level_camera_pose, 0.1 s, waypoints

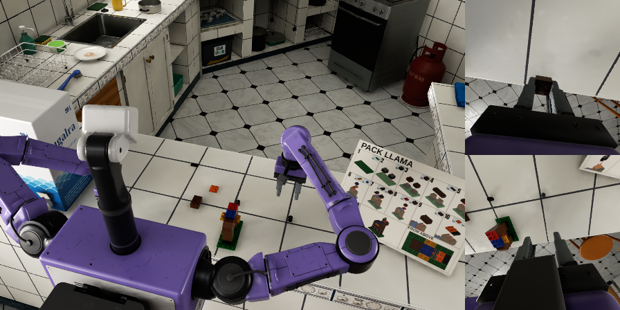R 186 872 853, 0 100 0, 97 0 -26, 45. L -384 1025 899, 0 100 1, 96 0 -27, 30. Base. Camera 1084, 1 65 76, 100 -2 0
R547718463500600500597500474045 L404756475500600501596500473030 B500500500

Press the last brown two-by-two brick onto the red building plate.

R547718463500600500597500475045 L427747475500600500596500473000
